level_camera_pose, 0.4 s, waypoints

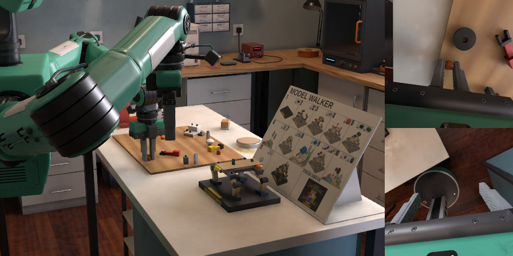R -51 315 1085, 0 100 0, 7 0 -100, 110. L -147 592 1679, 0 100 -1, 88 0 48, 16. Base. Camera 1425, 0 28 96, 100 1 0
R487579521500600500507500400110 L463648670500600499588500548016 B500500500

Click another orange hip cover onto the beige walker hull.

L475628662500600499589500546000
